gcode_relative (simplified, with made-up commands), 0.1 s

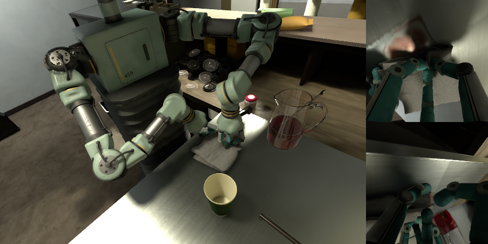R 336 137 924, 13 51 -85, 8 85 52, 10, tips 0 0 147, 17 10 109, -17 10 108. L 441 148 939, 0 0 -100, 93 37 0, 4, tips 0 13 145, 7 -3 146, -9 -3 146. Camera 769 -218 1519, -65 35 -68, 59 79 -15

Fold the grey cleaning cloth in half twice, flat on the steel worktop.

T1 G91 G1 X0.0 Y0.0 Z0.0 A0.0 B0.0 C0.0 S10.4
T2 G91 G1 X0.0 Y0.0 Z0.0 A0.0 B0.0 C0.0 S28.2
